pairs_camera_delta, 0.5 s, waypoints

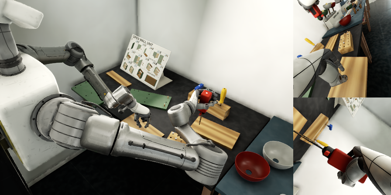R 326 12 1099, 99 -1 12, -10 -68 73, 0, tips 17 38 130, 24 58 133, 5 46 128, -11 54 128. L -21 160 1287, -1 79 61, -100 -5 6, 5, tips 16 -35 134, 17 -66 135, 7 -47 80, -11 -43 71. Base. Camera 1736, 0 -79 -61

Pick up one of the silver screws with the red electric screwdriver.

R: position x=+2 y=+0 z=+3 rotation rx=-0.1 ry=-0.3 rz=+0.4 thumb thumb_x=-8 thumb_y=+21 thumb_z=-7 index index_x=-2 index_y=-11 index_z=-4 middle middle_x=+0 middle_y=+1 middle_z=+0 ring ring_x=+0 ring_y=-2 ring_z=-1 | L: position x=+2 y=+0 z=+2 rotation rx=-0.1 ry=-0.1 rz=+0.1 grip=+1 thumb thumb_x=+0 thumb_y=+0 thumb_z=+0 index index_x=+0 index_y=+0 index_z=+0 middle middle_x=-1 middle_y=+0 middle_z=-1 ring ring_x=+0 ring_y=+0 ring_z=+0 | base forward=-26 left=+10 turn_left=-1.4
